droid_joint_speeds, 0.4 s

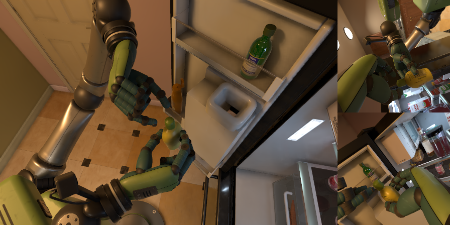R joints -19 145 86 122 -106 96 -17, 398 -83 1540, 87 44 -23, 48 -86 15, 29, tips 15 24 124, 23 69 125, 6 67 125, -10 43 56, -22 42 51. L joints 114 8 -34 57 136 -94 -99, 401 -44 1594, 19 -90 -41, 98 21 -2, 18, tips 15 -24 124, 15 -70 125, 6 -44 74, -10 -40 66, -22 -39 60. Camera 285 -195 1901, 36 37 -86, 69 -72 -2

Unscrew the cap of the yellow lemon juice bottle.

[-0.06, 0.00, 0.12, -0.14, 0.09, -0.06, 0.14, 0.85, 0.000, 0.000, 0.000, 0.000, 0.000, 0.000, 0.000, 0.000, 0.000, 0.000, 0.000, 0.000, 0.000, 0.000, 0.000, -0.10, -0.10, 0.20, -0.17, 0.14, -0.08, -0.38, 0.82, 0.000, 0.000, 0.000, 0.000, 0.000, 0.000, 0.000, 0.000, 0.000, 0.000, 0.000, 0.000, 0.000, 0.000, 0.000]
